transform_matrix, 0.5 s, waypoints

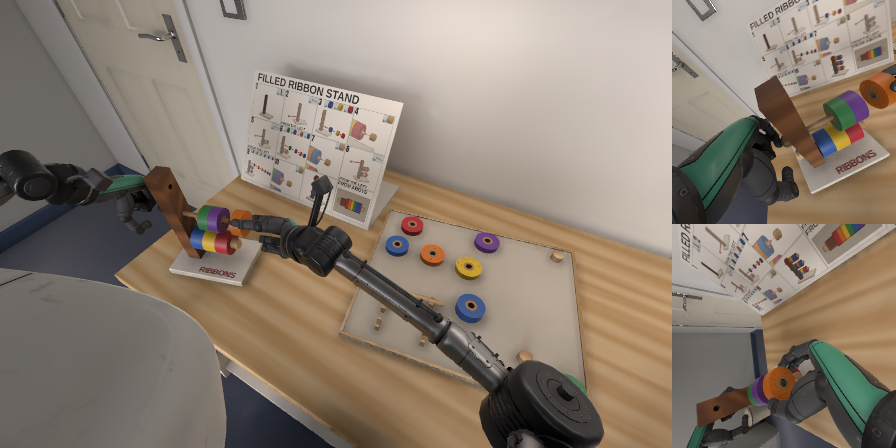R 576 130 143, 4 100 -1, 71 -3 -70, 44, tips 15 16 124, 24 75 125, 6 76 125, -10 43 56, -22 41 51. L 560 318 137, -1 -18 -98, -100 5 0, 19, tips 17 -23 106, 17 -70 107, 7 -44 74, -10 -40 66, -21 -39 59. Base. Camera 178 -152 601, 67 17 -72, 20 -98 -4
right matrix: 0.703 0.711 0.040 0.576 -0.023 -0.034 0.999 0.130 0.711 -0.703 -0.008 0.143; gripper: 0.044; thumb: 0.015 0.016 0.124; index: 0.024 0.075 0.125; middle: 0.006 0.076 0.125; ring: -0.010 0.043 0.056; little: -0.022 0.041 0.051
left matrix: -0.047 -0.999 -0.005 0.560 -0.983 0.047 -0.179 0.318 0.179 -0.003 -0.984 0.137; gripper: 0.019; thumb: 0.017 -0.023 0.106; index: 0.017 -0.070 0.107; middle: 0.007 -0.044 0.074; ring: -0.010 -0.040 0.066; little: -0.021 -0.039 0.059
base: 0.000 0.000 0.000

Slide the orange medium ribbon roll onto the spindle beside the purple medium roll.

right matrix: 0.701 0.710 0.059 0.575 -0.066 -0.019 0.998 0.141 0.710 -0.704 0.034 0.141; gripper: 0.029; thumb: 0.016 0.034 0.121; index: 0.023 0.066 0.124; middle: 0.006 0.067 0.123; ring: -0.011 0.043 0.055; little: -0.021 0.041 0.052
left index: 0.017 -0.070 0.108; ring: -0.010 -0.041 0.066; little: -0.021 -0.039 0.060
